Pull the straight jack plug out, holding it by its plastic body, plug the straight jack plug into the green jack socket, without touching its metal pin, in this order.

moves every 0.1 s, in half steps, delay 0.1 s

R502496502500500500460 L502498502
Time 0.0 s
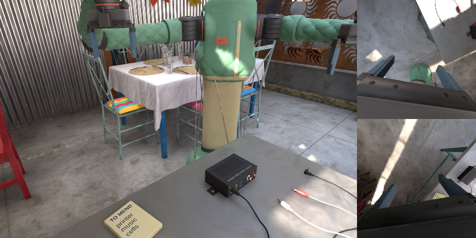C526 R450531425500600500599500488110e401526530 L623543403500600500401500512110e717525479

R508500499500504500460
R515504492500508500460e513492478
R529512476500520500500e518482471 Le489504491
R545516460500532500500e527468458
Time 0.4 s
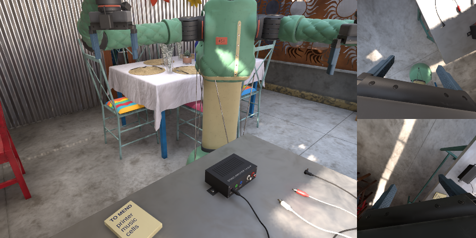C526 R454533421500600501597500478110e402524528 L623543403500600500401500512110e717525479

R562526448500542500500e536458447 Le491500493
R573532438498550500460e545448440
R576536436498554500474e554462431 L502498504
R578536433498556500500e563488423
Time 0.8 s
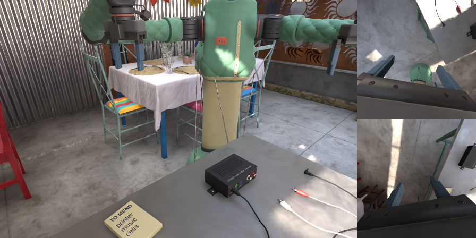C526 R467540410500600501586501449061e409514518 L623543403500600500401500512110e718524479

R578538431498556500500
R576542432498556500500
R576536432498554500500
R574540436498554500500
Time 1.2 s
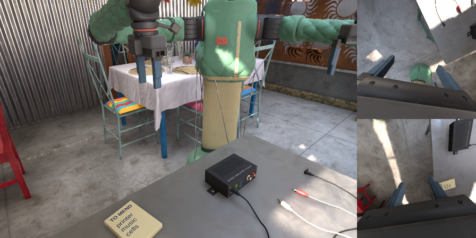C526 R483548395499600501558501419061e422516504 L624543403500600500401500512110e718524479

R574540436498554500500 L499496504
R574542434498556500500
R574542434498556500500
R574544434498556498500 L500496502
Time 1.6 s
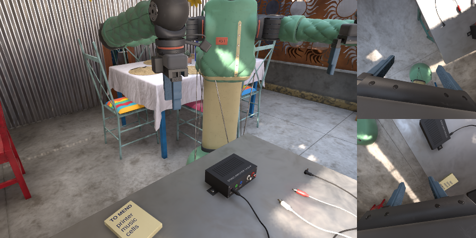C526 R499558380499600501522501402061e438519491 L624543403500600500401500512110e718524479

R572544436498554498500
R572546436500556500500
R570546436500554500500
R571550438498554500500
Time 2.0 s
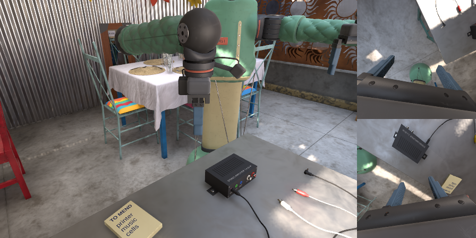C526 R514568366500600501482501402061e458523480 L624543403500600500401500512110e718524479

R569554439498556500500
R569556439498556500500
R562554446498552500500
R556554452498548500500
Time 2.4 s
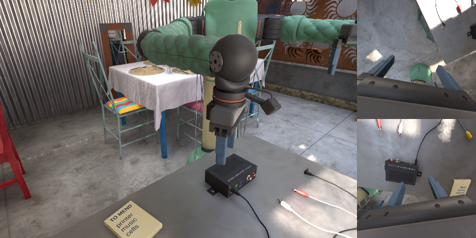C526 R529579353500600501445501416061e481527471 L624543403500600500401500512110e718524479

R544550464498542500500
R531544478498532500500
R519538488498526500500
R509528495498518500500
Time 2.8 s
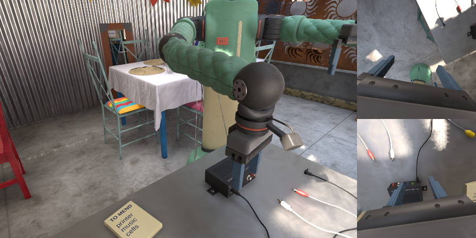C526 R537590346500600501426501433061e498530468 L624543403500600500401500512110e717524479

R502518502498512500500 L496496502
R501512504500508500500
R501506506
R501500508
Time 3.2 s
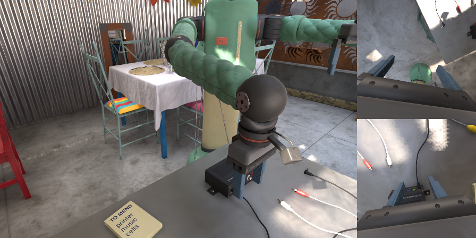C526 R538593345500600501421501438061e502531468 L624543403500600500401500512110e717524479

hold
hold
R497500508498502500463
R488516516
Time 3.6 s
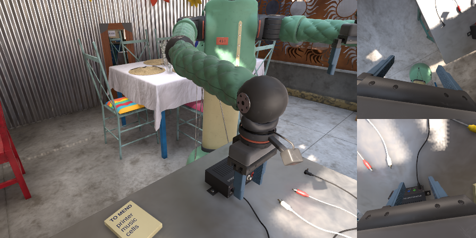C526 R537593345500600501421500439061e501532468 L624543403500600500401500512110e717524479

R479534523
R475540525
R483534524498500500500
R488524520
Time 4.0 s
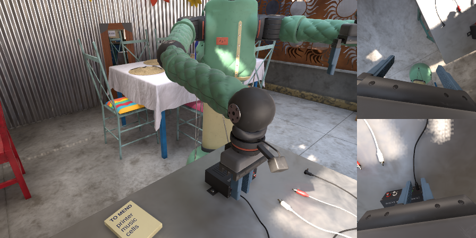C526 R533601349499600500421499439024e491537470 L624543403500600500401500512110e717524479

R492514515
R495502509
hold
R499498504 L498496502
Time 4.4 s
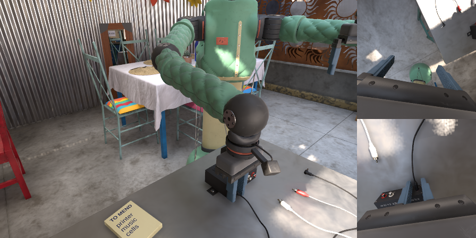C526 R532604350499600499421499439024e488538471 L624543403500600500401500512110e717524479

hold
hold
hold
R499496504500500498476
hold
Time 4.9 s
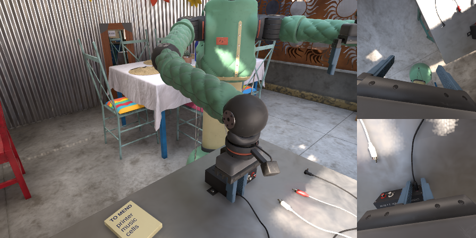C526 R532604350500600499421499439024e488538471 L624543403500600500401500512110e717524479

R499496504
hold
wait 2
R500496500
R504496498
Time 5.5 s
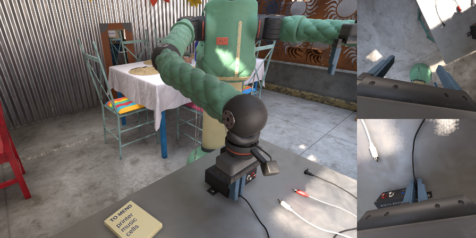C526 R532604350500600500421500439008e488539471 L624543403500600500401500512110e717524479

R509496491
R512496486498500500500 L498498502
R512496486
R511496493
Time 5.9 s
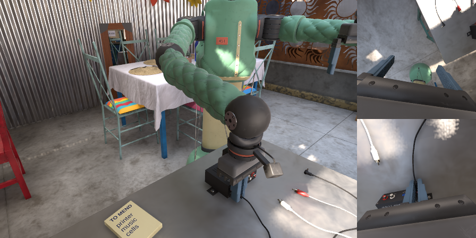C526 R534604348500600500421500439007e495538469 L624543403500600500401500512110e717524479

R508494501
R509492505
R509494511 L497494504
R514496516
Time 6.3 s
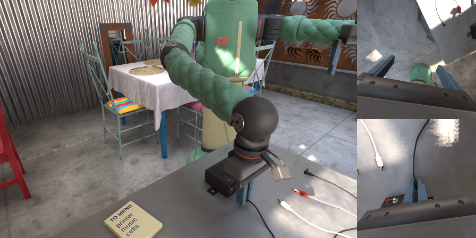C526 R536604347500600499421499439007e496538469 L624543403500600500401500512110e717524479

R510498517
R508496513
R503496510
R503496510
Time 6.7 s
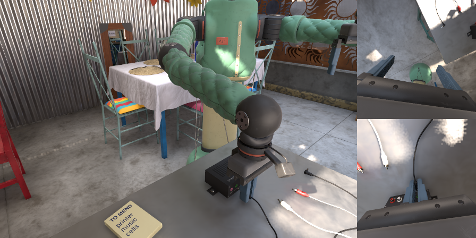C526 R539604349500600499421499439007e494538469 L624543403500600500401500512110e717524479

hold
hold
hold
R495496505
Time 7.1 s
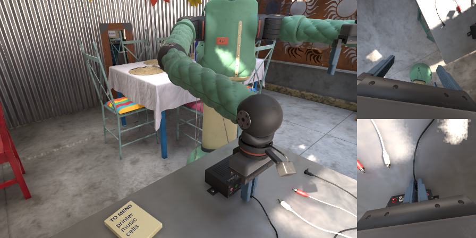C526 R539604350500600499421499439007e494538470 L624543403500600500401500512110e717524479

R491496507
R489496511
R492496513
R492496513
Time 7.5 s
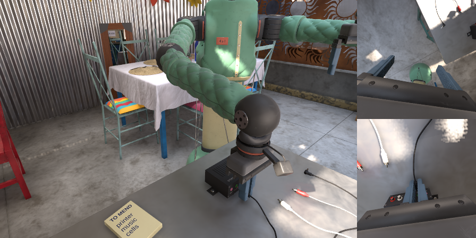C526 R538604350500600499421499439008e490538470 L624543403500600500401500512110e717524479

R488496516
R486496516
R486496518
R488496516
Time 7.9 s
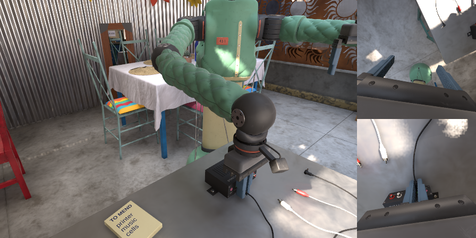C526 R537604352500600499421499439007e486539471 L624543403500600500401500512110e717524479

R488496514 L499496504
R489496511
hold
R495496505
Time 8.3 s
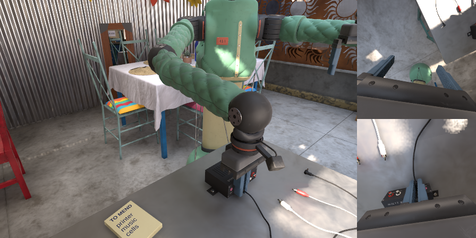C526 R536604353500600499421500439007e484539472 L624543403500600500401500512110e718524479

R498496502
R498496500
hold
R496496501 L498498502
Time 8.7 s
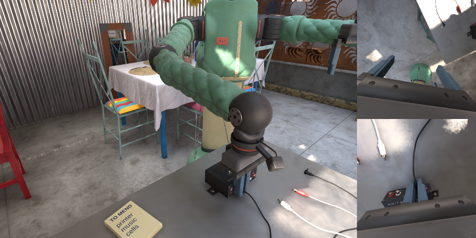C526 R536604353500600499421500439007e485539471 L624543403500600500401500512110e717524479

hold
R496496501500500500525 L496496502
hold
hold
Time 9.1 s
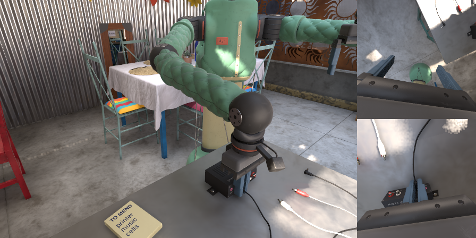C526 R536604353500600500421500439007e486539471 L624543403500600500401500512110e717524479

L498496502
hold
hold
R499494504
